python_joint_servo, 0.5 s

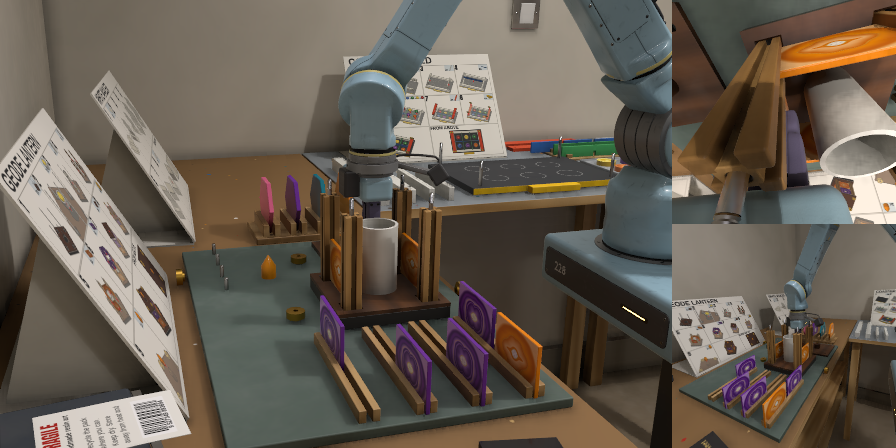R joints -6 32 -13 118 4 36 -25, 501 -28 95, 0 0 -100, 0 100 0, 4. Torso joints 529. Base. Camera 806 905 406, -25 -92 -29, -97 26 0
arm.servo_j([-0.108, 0.560, -0.223, 2.059, 0.067, 0.635, -0.444])
arm.gripper.move(0.004)
torso.move(0.529)
base.move(0.000, 0.000, 0.000)

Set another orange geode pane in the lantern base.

arm.servo_j([-0.107, 0.565, -0.222, 2.058, 0.071, 0.628, -0.443])
arm.gripper.move(0.019)
